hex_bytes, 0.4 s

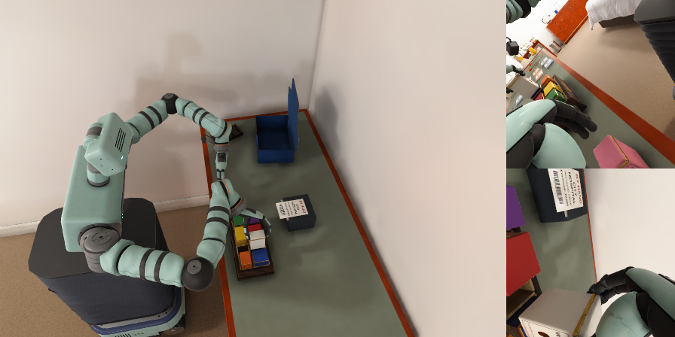R 10 1036 600, 11 78 -61, 98 0 18, 47, tips 13 10 104, 20 69 105, 5 69 105. L -139 1100 926, 0 100 0, -9 0 100, 55, tips 12 -5 105, 20 -72 106, 5 -74 105. Base. Camera 1956, 0 75 66, 100 0 0

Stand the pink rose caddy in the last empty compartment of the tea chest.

80080080080080080099C8008008008008008008008008007FD7FD8E28008008009A88017628018008968008008B2801800800800
